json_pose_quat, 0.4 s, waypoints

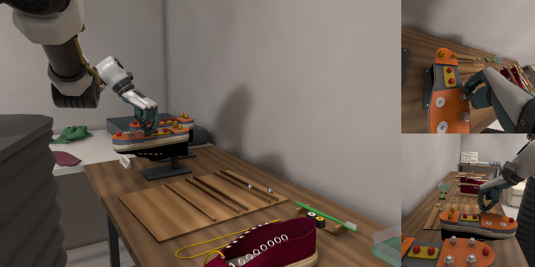R 576 -284 172, 0 0 -100, -28 -96 0, 0, tips 7 50 118, 24 54 125, 6 57 126, -10 41 57, -22 41 52. Base. Camera -496 -360 418, 97 -9 -24, -10 -100 -1
{"arm": {"position": [0.576, -0.284, 0.172], "rotation": [0.001, 0.990, -0.140, -0.001], "gripper": 0.000, "thumb": [0.007, 0.050, 0.118], "index": [0.024, 0.054, 0.125], "middle": [0.006, 0.057, 0.126], "ring": [-0.010, 0.041, 0.057], "little": [-0.022, 0.041, 0.052]}, "base": [0.000, 0.000, 0.000]}

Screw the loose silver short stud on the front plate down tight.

{"arm": {"position": [0.575, -0.280, 0.171], "rotation": [0.001, 0.964, -0.266, -0.001], "thumb": [0.016, 0.039, 0.123], "index": [0.023, 0.053, 0.124], "middle": [0.006, 0.053, 0.124], "ring": [-0.010, 0.042, 0.059], "little": [-0.022, 0.041, 0.053]}}
